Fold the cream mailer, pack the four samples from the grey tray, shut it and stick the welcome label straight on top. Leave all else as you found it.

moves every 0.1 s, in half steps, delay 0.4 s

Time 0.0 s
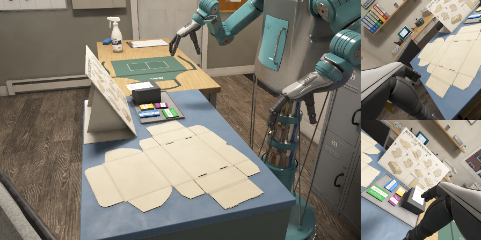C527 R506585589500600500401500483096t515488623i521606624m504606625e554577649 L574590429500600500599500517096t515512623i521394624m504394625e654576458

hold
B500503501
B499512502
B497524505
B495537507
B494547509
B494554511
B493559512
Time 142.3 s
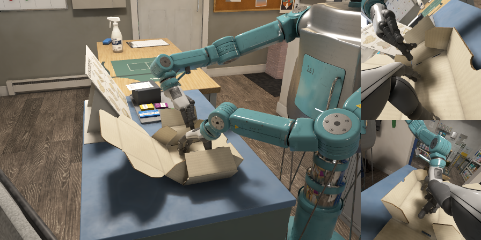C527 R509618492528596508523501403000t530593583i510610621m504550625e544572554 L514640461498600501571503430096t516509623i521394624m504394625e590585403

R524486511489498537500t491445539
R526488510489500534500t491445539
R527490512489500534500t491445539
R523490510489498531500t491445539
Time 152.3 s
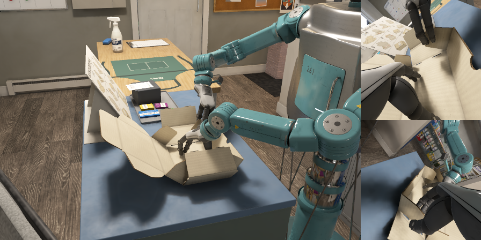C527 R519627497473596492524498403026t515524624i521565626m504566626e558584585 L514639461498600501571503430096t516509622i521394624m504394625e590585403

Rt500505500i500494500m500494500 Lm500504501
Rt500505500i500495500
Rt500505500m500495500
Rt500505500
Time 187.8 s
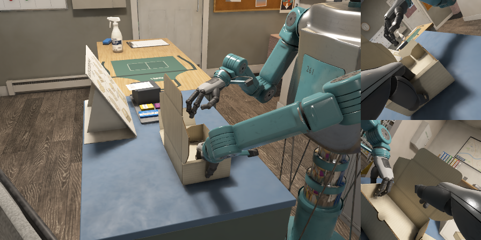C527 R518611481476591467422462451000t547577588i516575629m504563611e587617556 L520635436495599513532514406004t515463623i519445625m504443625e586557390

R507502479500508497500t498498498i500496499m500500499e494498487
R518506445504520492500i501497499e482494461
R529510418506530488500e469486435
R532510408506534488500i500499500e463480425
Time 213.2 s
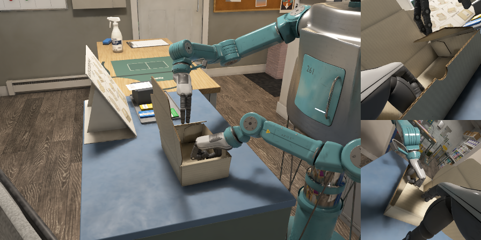C527 R505615495501600499500499400096t515488623i521606624m504606625e550581569 L517640456476596517597524500000t521456581i517451625m506457575e608602400

hold
R499500496503498500500t500509501i500491502m500495500
R498500491508496501500t500510501i500490501
R499502486513494500500t500509501m500495500
R499508480516494500500t500507500i500495500m500495500 Li499495501
R500514477516494500500t500506500i500494500m500494500
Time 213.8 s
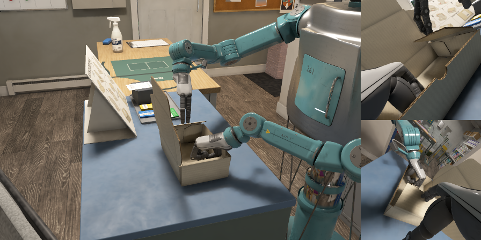C527 R505615495501600499500499400096t515489623i521605624m504606625e550581569 L517640456476596517597524500000t521456581i517450625m506457575e608602401

R500520477513492500500t500506500i500494500m500494500
R501522479511492501500t500507500i500494500m500494500
R501524482510492503500t500506500i500494500m500494500 Li499497501
R500524484508494501500t500505500i500494500m500495500
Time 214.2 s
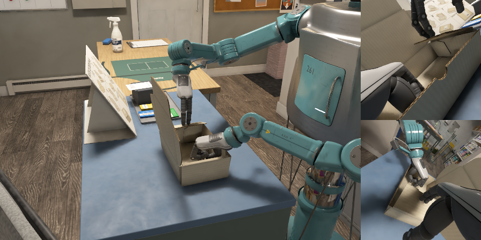C527 R505616491500600510505510401078t516502624i521593625m504597625e547578562 L517640456476596517597524500000t521456581i517451625m506457575e608602401

R500524487507494499500t500505500i500494500m500495500
R499524488506494501500t500505500i500495500m500495501
R498524491506494501500t500504500i500495500m500495501 Li499499500
R498524494t500504500i500495500m500495501
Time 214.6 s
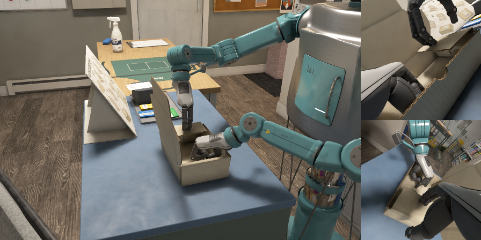C527 R505619488498599516509516402065t516508624i521586625m504589625e546578558 L516640456476596517597524500000t521456581i517450625m506457575e608602401

R496526495500496500500t500504500i500495500m500495500
R496528498497494500500t500504500i500495500m500495500 Li499500500
R495528504497494500500t500504500i500496500m500496500 Li500501500
R494526505494496499500t500504500i500496500m500496500
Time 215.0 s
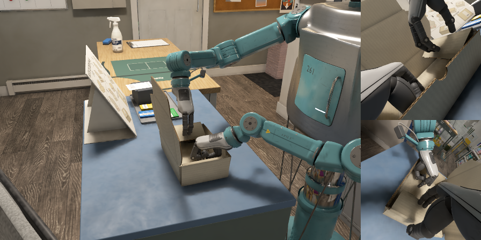C527 R505624486498598520513520403052t516513624i521579625m504581625e546578553 L517640456476596517597524500000t521456581i517450625m506457575e608602400

R494522505494496499500i500496500m500501501
R495520507493496498500t500499500i500496500 Li500501500
R495516507493496498500i500496500
R493514508493496498500t500503500i500499500m500498500 Li500501499
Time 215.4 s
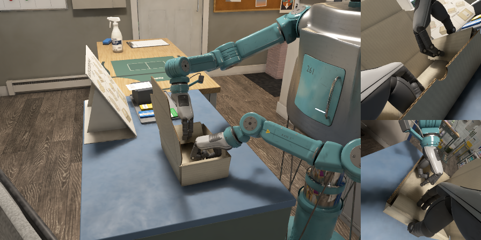C527 R505629486497598518517518403042t516517624i521573625m504575625e547580552 L516640456476596517597524500000t521456581i517450625m506457575e608602400

R493512508494496499500t500508499i500498499m500497499 Li500502499
R495512507494496499500
R495510507494496499500t500506500i500497500m500497500
R496510508494496499500t500503500i500497500
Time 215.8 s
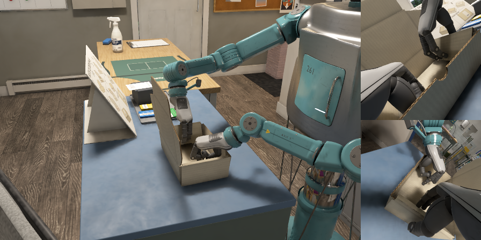C527 R504632487498599512520512403040t515518624i521569625m504576626e548582552 L516640456476596517597524500000t521456581i517450625m506457575e608602400

R496510508494498499500 Li500503499
R495510509496498498500
R495510509496498498500 Li500504499
R495508507496498498500
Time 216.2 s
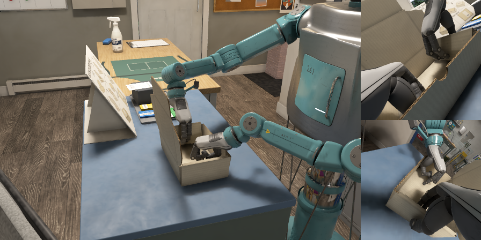C527 R503634488498600507523508403030t516526624i521569625m504573625e548583553 L516640456476596517597524500000t521456581i517450625m506457575e608602401

R495508507496498498500 Li501504498
R495510507 Li501504498
R492514503497500500500 Li501505498
R491514502496500498500
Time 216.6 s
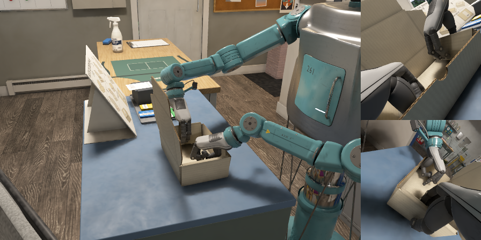C527 R503635489499600503525503403029t516527624i521569625m504572625e549583554 L516640456476596517597524500000t521456581i517450625m506457575e608602401

R494510502494500499500i500496499
R495506504493500498500t500502499i500495499m500499499 Li500502499
R497504505493500498500t500503499i499494499 Li500504498
R497502505493500498500t500506499i499491499m500496499
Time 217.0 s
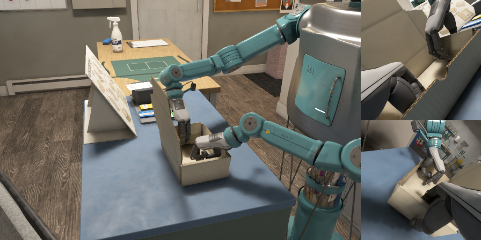C527 R502636488501600499526499403029t516527624i521570625m504572625e549584553 L516640456476596517597525500000t521456581i517451625m506457575e608602401

R497500505492500499500t500506499 Li502509496
R495498507490500497500t500506499i500490498m500496499 Li502510496
R494498505490502497500t500507498i499489497m500495499 Li501506498
R495496504493502498500t501508498i499488497 Li500506498
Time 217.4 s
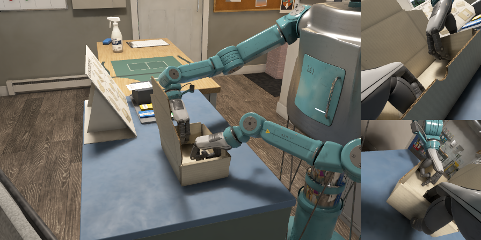C527 R502636488502600494526494404027t516529623i521569625m504572625e549584553 L516640456476596517597525500000t521456581i517450625m506457575e608602401

Rt501509498i499488497m501495499 Li501507497
Rt501510497i500488497m501495499 Li502509496
Rt501512497i500487497m500495499 Li502510495
Rt501513496i499487497m500494499
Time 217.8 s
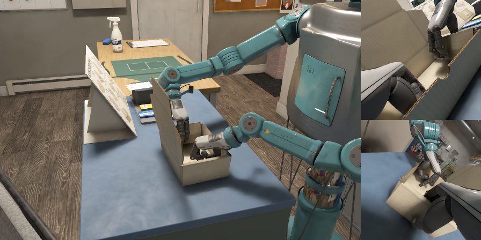C527 R502636489504599487525487404022t516532623i521567625m504569624e550585554 L516640456476596517597524500000t521456581i518455623m506457575e608602401

Rt502515495i499486496 Li501507496
Rt502516494i499485495m500493498 Li501504498
Rt502518494i499484495
Li500501499
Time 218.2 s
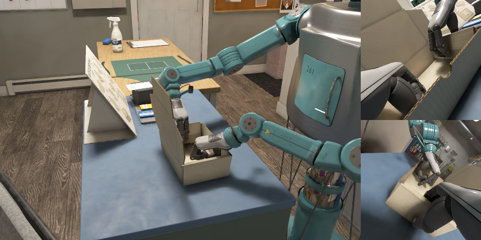C527 R502636489504599487525486404020t516532623i522565625m504568625e550585554 L516640456476596517597524500000t521456581i519461620m506457575e608602401

R499498498497500500500t502519494i499484495m500493498
R500496500494500499500t503521493i499483494m500492498 Li500501500
R500494500493500498500t503522492i499482494 Li500499501
R500492500t503523491i499481493m501491497 Li500498501
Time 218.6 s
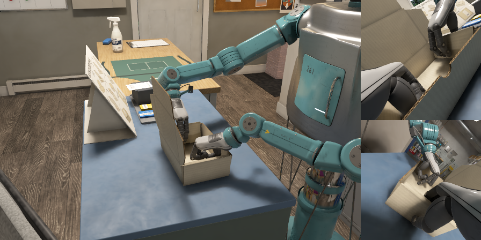C527 R502636489504599487525486404017t516533623i521564626m504566625e550585554 L516640456477596517597524500000t521456581i519464619m506457575e608602401

Li500499500
Rt503525490i498481492 Li499498501
Li499497502
hold
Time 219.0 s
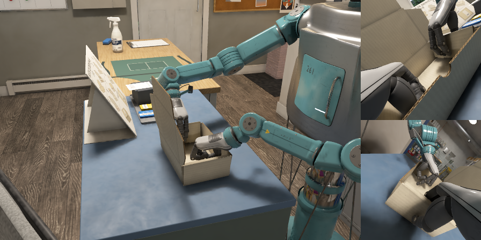C527 R502635489505599484525483405015t516534623i522563626m504565625e550586555 L516640456477596517597524500000t521456581i519465619m506457575e608602400

hold
R500494497 Li498496502
hold
R499492498
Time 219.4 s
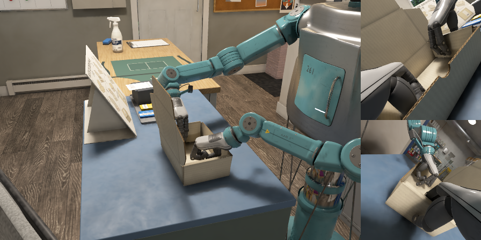C527 R502635489505599484525483405014t515535623i521562625m505564625e550585555 L516640456477596517597524500000t521456581i520464619m506457575e608601400

R499492498 Li498495503
Li497494503
hold
hold
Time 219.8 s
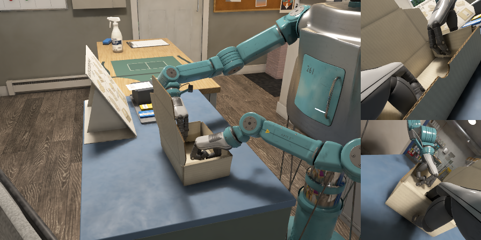C527 R502634489505599484525483405013t515534623i521562625m505564625e550585555 L516640456477596517597524500000t521456581i520464619m506457575e608601400

R499496498 Li497493503
R500494500
R500492500t505524490m500492496 Li497492504
R500492500 Li496492504
Li496491504
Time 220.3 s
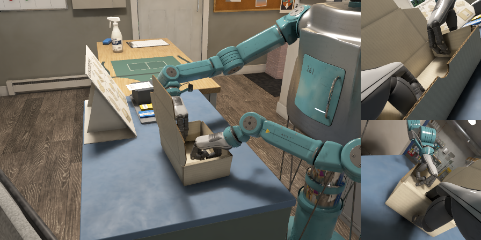C527 R502634489505599484525483405013t515535623i521562625m505564625e550585555 L516639456477596517597524500000t521456581i519464619m506457575e608601400

hold
hold
R499502498501500502500 Li496490505
R499508498505500503500e496494501
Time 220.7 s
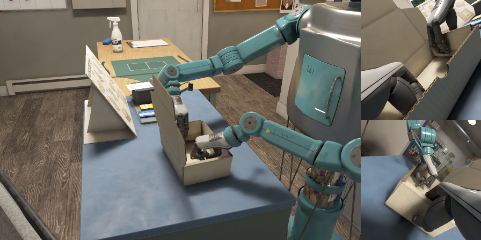C527 R502633489505599484525483405013t515535623i521561625m505564625e550585555 L516639456477596517597524500000t521456581i519464619m506457575e608601400

R500512497510500503500e494492499
R500512497512500503500
R499510496514500504500
R501508494512500506500 Li496490504
R502506496512500506500
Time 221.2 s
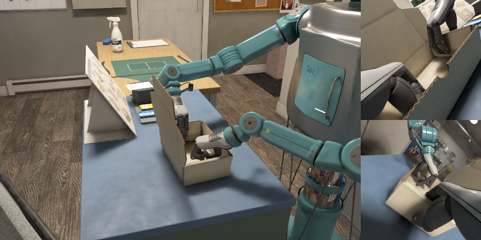C527 R502634489504599486526485404013t515535623i521561625m505563625e550585555 L517639456477596517597524500000t521456581i519463619m506457575e608601400

R503504498515500506500t505525489i500485494m500495498 Li496491504
R502502496515500506500
R502502496514500504500
hold
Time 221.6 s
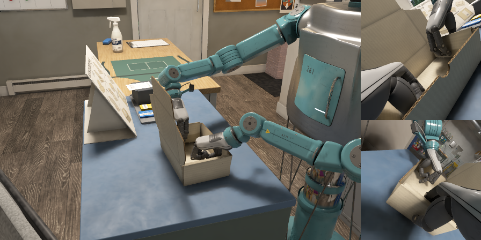C527 R502636489500600495526496403011t516535623i521559624m505562624e549583554 L517640456477596517597523500000t521456581i519461620m506457575e608602400

Li496492503
Li496491503
hold
Li496490503
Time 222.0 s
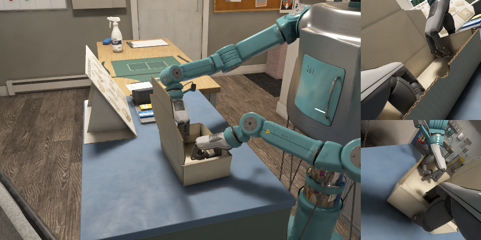C527 R502636489497600504525505403009t516535623i522558624m505561623e548583553 L517640456477596517597524500000t521456581i519460621m506457575e608602400

R502502499499498498500
R500500500492498493500 Li496491503
R500500500485496491500
R500500500483494491500 Li496491504
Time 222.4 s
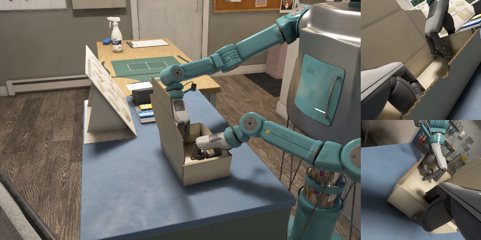C527 R502636489496600505526506403009t516535623i522558624m505560623e548582553 L517640456477596517597524500000t521456581i519460621m506457575e608602400

R500498500481492492500
R500496500482496494500 Li496492503
R500496500486498496500 Li497495502
hold
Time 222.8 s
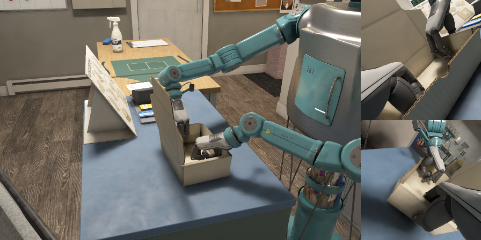C527 R502636489500600498528498404008t517536623i522558624m505560623e548583553 L517640456477596517597524500000t521456581i519459621m506457575e608602400

R502500499496500498500
Li497496502
Li498497502
Li498497501
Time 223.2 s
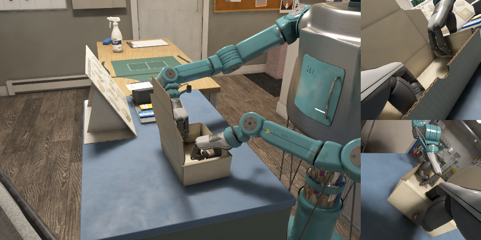C527 R501636489504599487530487406008t517537622i522559624m504560623e549583553 L517640456477596517597524500000t521456581i518459621m506457575e608602400

hold
Li498496501
R502500496507500502500 Li498496502
R501502494514500504500
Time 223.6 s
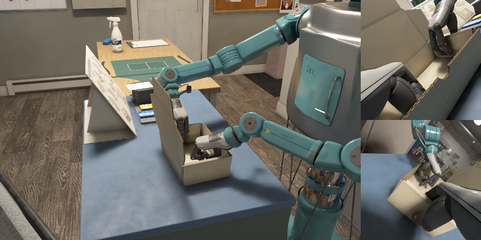C527 R502636489504599486530486406008t517537622i522559624m504560623e549584553 L516640456477596517597524500000t521456581i519460621m506457575e608602400

R502502493519500505500
R502502493519500505500t502522490
R502502493519498505500
R502502493518498506500t502524489i498484494m500495499 Li498496501
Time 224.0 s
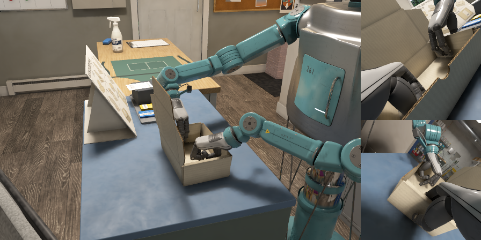C527 R502636489503599490530489405007t517537622i522559624m504560623e549584553 L516640456477596517597524500000t521456581i519460621m506457575e608602400

R503502495515500506500
R502502496511500504500
hold
R500502497503500500500
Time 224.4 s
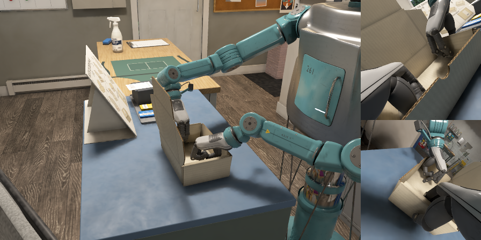C527 R502637489500600503530503405006t517537622i522557624m505559623e548582551 L516640456477596517597524500000t521456581i519460621m506457575e608602400

hold
Li498498501
hold
L502488506500496500500i499499501
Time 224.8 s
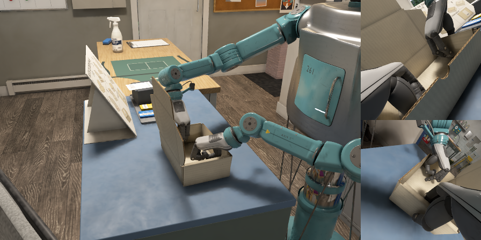C527 R502637489497600509530510405004t517538622i521556624m504558623e548581550 L516640455477596516597524500000t521456581i519459621m506457575e608602400

R500502497496500498500 L501452514500488500500e488496507
R500502500495500497500 L500418528500480503500i499499501e475494520
R499502506495500497500 L502410542500474503500i499496502e464494539
R499500506494500499500 L505422557498472501500i499496502
R500500503494500499500 L504436573496468501500
R500500503493500498500 L503450587496468501500i500498501
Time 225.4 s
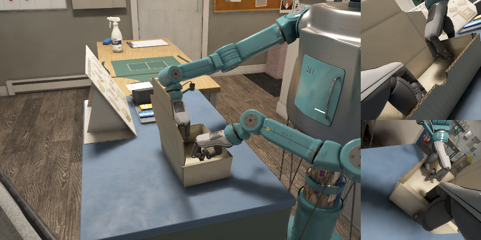C527 R502636488498600508530508405004t517538622i521556624m504558623e548581550 L517636457476596516597524503000t521456581i518458622m506457575e607602401

R500502503493500498500 L499462592496472501500e450486608
R500502503493500498500 L495480588497480500500e450468585
R500500500493500498500 L490500577e453460557
R500500500495500497500 L487512561e463460537
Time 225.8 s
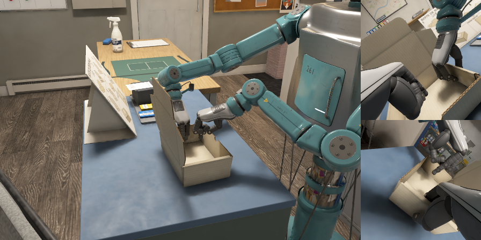C527 R502636489499600503530503405004t517539622i521557624m504558623e548582551 L517619470472596509593525525000t521456581i517453624m506457575e597601419

R500500500495500497500 L489514547500500500500e473466527
R500500500494500499500 L492510532e482476519
R500500500497500500500
L498502504
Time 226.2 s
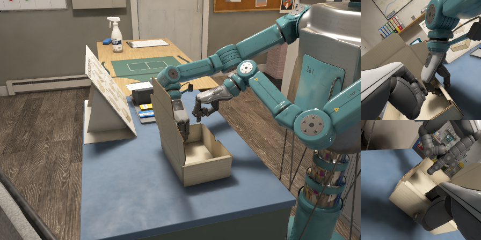C527 R502637489501600498530497405004t517539622i521557625m504559624e548583552 L516616487471596504590526536000t521456581i518452625m506457575e588594433

hold
hold
hold
hold
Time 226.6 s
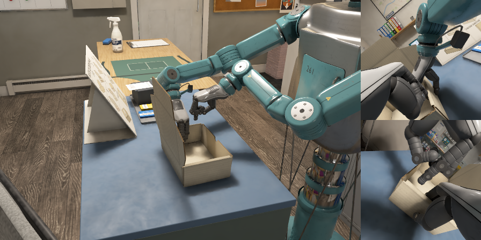C527 R502637489502600495530494405004t517539622i521557625m504559624e549583552 L515618492471596504590526536000t521456581i518452625m506457575e585591435

R502498499t502522490i499484493
hold
hold
R501500502
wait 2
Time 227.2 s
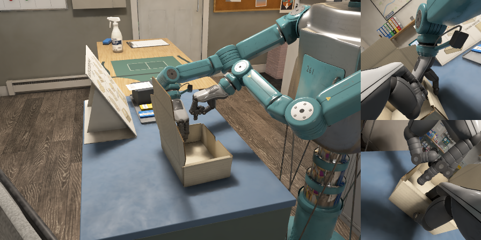C527 R502636489502600495530494405004t517539622i522557625m504559624e549583552 L515618492471596504590526536000t521456581i518452625m506457575e585591435

L505506496
L508514494500502500500e499498486
L506518495e496494485
L502518499e495492491
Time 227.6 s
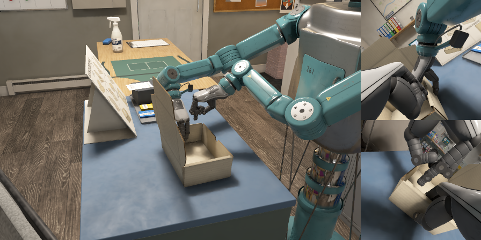C527 R502636489502600495530495405004t517539622i522557625m504559624e549583552 L515618492471596504590526536000t521456581i518452625m506457575e585591435

L501518502e495494497
L500516500e493494495
L500518497e496494495
L503524498e496496495
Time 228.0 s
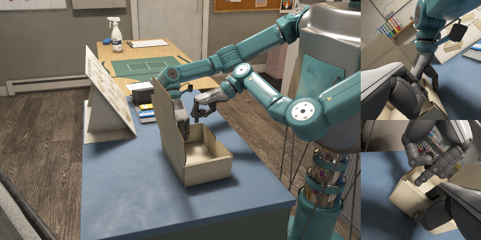C527 R502636489502600495530495405004t517539622i522557625m504559624e549583552 L516621492471596504590526535000t521456581i518452625m506457575e585590433

L502528496i499499500e498496497
L502532496e498498497
hold
L502532496i499498501
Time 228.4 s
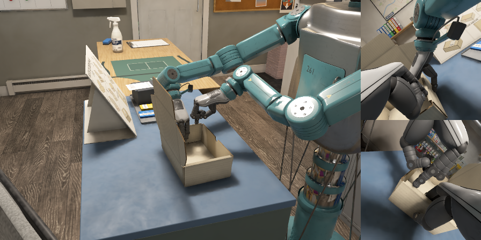C527 R502636489502600495530495405004t517539622i522557625m504559624e549583552 L515621492469595504590527535000t521456581i518453624m506457575e584589432

hold
hold
L502532496
Rt501518492i498486494m500497498
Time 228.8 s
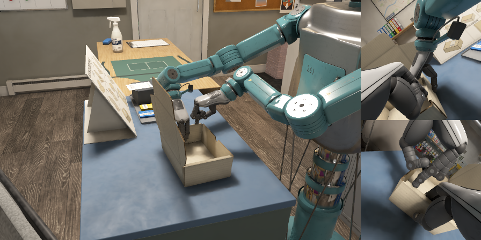C527 R502637489502600495530495405004t516539622i522557625m504559624e549583552 L515622492468595505589528535000t521456581i517453624m506457575e583587431

Rt500513495i499489496m500498499 L502534496
Rt500509497i499492497m500499500 L502536496e499498498
Rt500506498i500493497m500500501 L502538496e496494498
Rt500505499i499494498m500501500 L501538494e497496500
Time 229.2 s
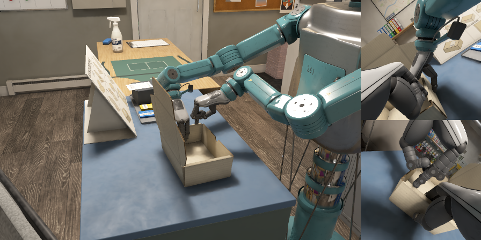C527 R502637489502600495530495405004t516539622i522557625m504559624e549583552 L515622492468595505589528535000t521456581i517453624m506457575e583587431

Rt501504499i500496499
Rt500505499i500495499m500498499
hold
Rt500504499
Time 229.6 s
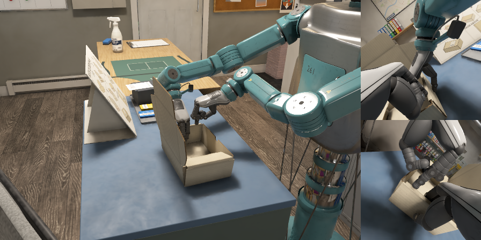C527 R502636489502600495530495405006t515538622i521558625m504560625e549583552 L516622492468595505589528535000t521456581i517452624m506457575e582585430

Ri499496499m500499500
Li499498501
hold
hold
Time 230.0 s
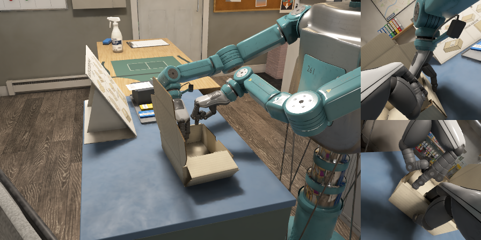C527 R502636489502600495530495405006t515537623i522557625m504559624e549583552 L516622492468595505589528535000t521456581i517452624m506457575e582585430

Rt501504499
Rt500502499i500498499 Li499497501
Rt500499500i500501500m500501500
hold
Rt500498500i500502500m500502500
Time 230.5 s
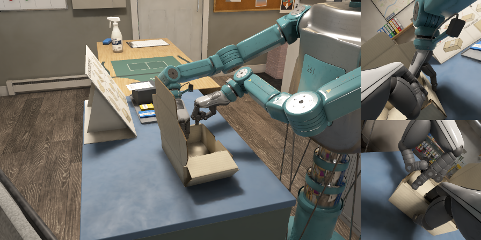C527 R502636489502600495530495405007t515537623i521558626m504559624e549583552 L516622492468595505589528535000t521456581i517453624m506457575e582585430

Rt500498500i500502500m500503500
Rt500497500i500504500m500504500
Rt500491501i500510500m500508501
Rm500506501
Rt500493501 Li499498500
